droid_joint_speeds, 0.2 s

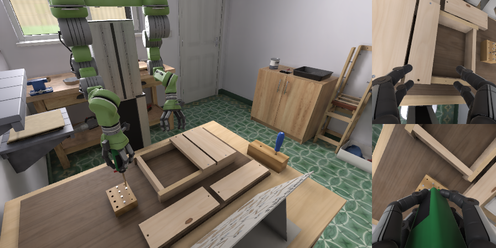R joints 3 -14 74 45 47 -130 6, 513 -218 193, 2 0 -100, 79 62 2, 19, tips 20 -16 144, 18 18 146, -18 16 145, -18 -17 145. L joints -11 -64 56 105 31 -82 135, 357 111 157, 43 -21 -88, 12 -95 29, 87, tips 19 51 146, 18 -51 147, -18 -51 147, -18 51 147. Torso joints 835. Base. Camera 1113 -312 700, -71 47 -52, 56 83 -1

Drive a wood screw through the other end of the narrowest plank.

[0.00, 0.05, -0.06, -0.02, -0.04, 0.06, -0.04, 0.97, 0.000, 0.000, 0.000, 0.000, 0.000, 0.000, 0.000, 0.000, 0.000, 0.000, 0.000, 0.000, 0.00, -0.04, 0.05, -0.01, 0.00, 0.00, 0.00, 0.31, 0.000, 0.000, 0.000, 0.000, 0.000, 0.000, 0.000, 0.000, 0.000, 0.000, 0.000, 0.000, -0.007, 0.000, 0.000, 0.00]
